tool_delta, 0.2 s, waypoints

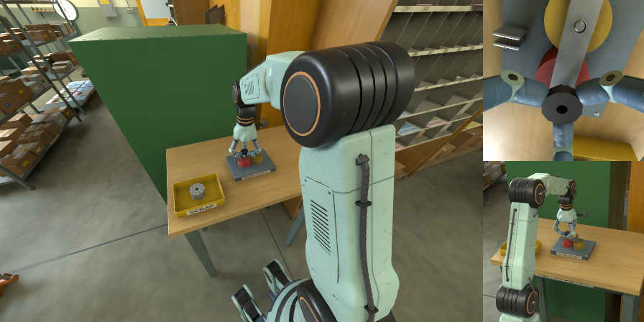R 13 446 502, 0 100 0, 4 0 -100, 26, tips 0 -22 132, 18 9 132, -18 10 132. Camera 525, 0 70 72, 100 0 0

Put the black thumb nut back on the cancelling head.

R500500506500500500485t500506497i490495494m510495494
